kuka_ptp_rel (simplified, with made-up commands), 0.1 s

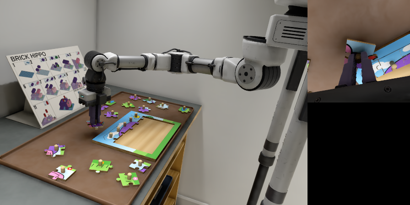R joints 35 82 -88 96 -98 93 78, 760 116 70, 0 -1 -100, -30 -95 1, 11. Torso joints 607. Base. Camera 273 839 482, 32 -88 -35, -92 -37 10

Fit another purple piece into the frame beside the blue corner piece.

PTP_REL {A1 0.62, A2 0.44, A3 -0.57, A4 1.86, A5 0.41, A6 -0.22, A7 -8.65}
GRIP(0.0)
